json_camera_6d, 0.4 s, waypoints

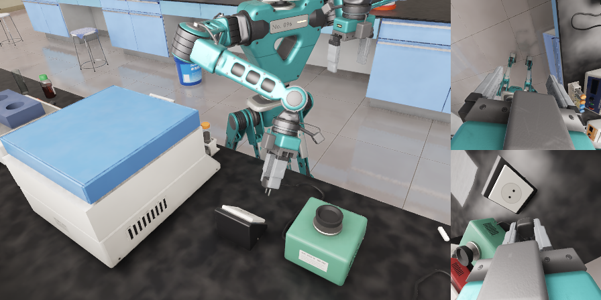R 113 76 796, -24 95 18, -26 -24 93, 34. L 339 -242 885, 6 81 58, -90 30 -32, 94. Camera 1457, -6 -81 -58
{"right": {"position": [0.113, 0.076, 0.796], "rotation": [-0.934, -0.180, -0.309, -0.263, -0.239, 0.935], "gripper": 0.034}, "left": {"position": [0.339, -0.242, 0.885], "rotation": [0.429, 0.502, -0.751, -0.901, 0.296, -0.317], "gripper": 0.094}}

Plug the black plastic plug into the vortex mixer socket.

{"right": {"position": [0.086, 0.085, 0.780], "rotation": [-0.682, -0.202, -0.703, -0.658, -0.250, 0.710], "gripper": 0.001}, "left": {"position": [0.339, -0.242, 0.885], "rotation": [0.429, 0.501, -0.751, -0.901, 0.296, -0.317], "gripper": 0.094}}
